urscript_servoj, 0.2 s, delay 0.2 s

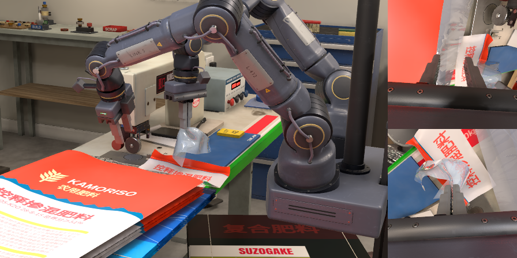R joints -25 48 27 85 -36 71 -87, 416 89 142, 0 0 -100, 48 88 0, 2. L joints 21 31 14 82 -3 68 -7, 516 253 146, 1 -42 -91, 0 -91 42, 40. Torso joints 429. Base. Camera -225 1556 586, 37 -89 -28, -92 -39 2
servoj([-0.4344, 0.8411, 0.4760, 1.4795, -0.6204, 1.2361, -1.5170]) # right
rq_move(251) # right
servoj([0.3651, 0.5478, 0.2523, 1.4254, -0.0515, 1.1864, -0.1266]) # left
rq_move(163) # left
set_torso([0.429])
set_base([0.000, 0.000, 0.0000])

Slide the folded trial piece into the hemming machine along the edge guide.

servoj([-0.3917, 0.8683, 0.5554, 1.4673, -0.6831, 1.2702, -1.8838]) # right
rq_move(255) # right
